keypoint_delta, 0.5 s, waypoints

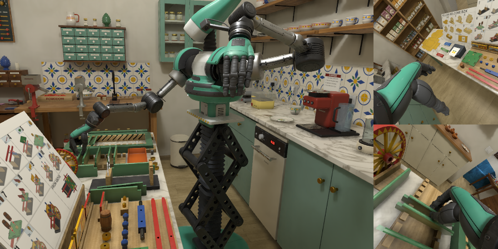R -482 442 1147, 0 100 -1, -98 0 -20, 4, tips 15 36 126, 24 54 127, 6 55 126, -10 40 66, -21 39 60. L 116 87 710, -1 100 0, 21 1 98, 96, tips 15 12 123, 21 -106 124, 4 -106 125, -13 -107 122, -28 -104 102. Base. Camera 1366, 0 25 97, 100 -2 0

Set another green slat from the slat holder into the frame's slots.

R507451514487501499496500501t502517494i499493497m500495497r500500496l501501496 L500500500 B500500500
